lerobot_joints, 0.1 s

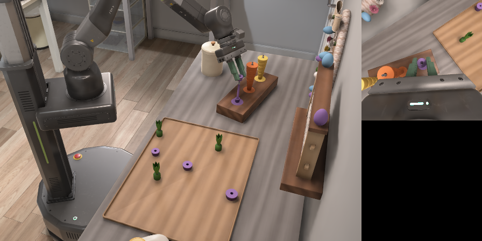R joints 3 43 89 -50 39 -85, 645 -178 167, 28 -50 -82, -87 -49 0, 23. Torso joints 412. Base. Camera 229 -1293 934, 13 76 -64, 98 -18 -1
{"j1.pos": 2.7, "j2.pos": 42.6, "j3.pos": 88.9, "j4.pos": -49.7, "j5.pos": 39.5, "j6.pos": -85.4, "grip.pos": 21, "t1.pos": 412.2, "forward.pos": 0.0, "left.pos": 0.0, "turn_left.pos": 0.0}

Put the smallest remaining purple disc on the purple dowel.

{"j1.pos": 2.8, "j2.pos": 43.2, "j3.pos": 89.2, "j4.pos": -50.7, "j5.pos": 38.8, "j6.pos": -84.3, "grip.pos": 0, "t1.pos": 412.2, "forward.pos": -0.1, "left.pos": 0.1, "turn_left.pos": 0.0}
